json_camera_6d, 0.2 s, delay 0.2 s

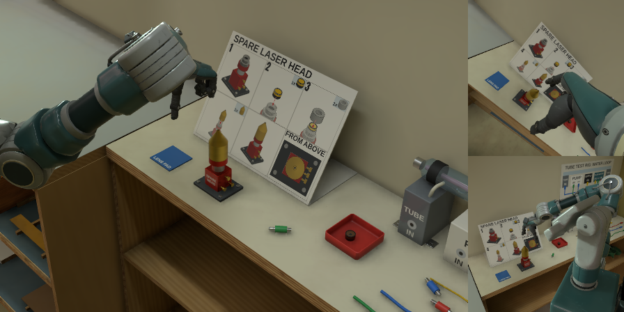R -95 -119 1741, -1 80 60, 58 -48 65, 96, tips 15 -12 123, 24 105 125, 6 107 125, -10 40 66, -21 39 60. Base. Camera 1222, 1 -80 -59
{"arm": {"position": [-0.095, -0.119, 1.741], "rotation": [-0.811, -0.353, 0.466, 0.585, -0.481, 0.653], "gripper": 0.096, "thumb": [0.015, -0.012, 0.123], "index": [0.024, 0.105, 0.125], "middle": [0.006, 0.107, 0.125], "ring": [-0.010, 0.040, 0.066], "little": [-0.021, 0.039, 0.060]}, "base": [0.000, 0.000, 0.000]}

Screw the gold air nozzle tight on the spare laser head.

{"done": true}
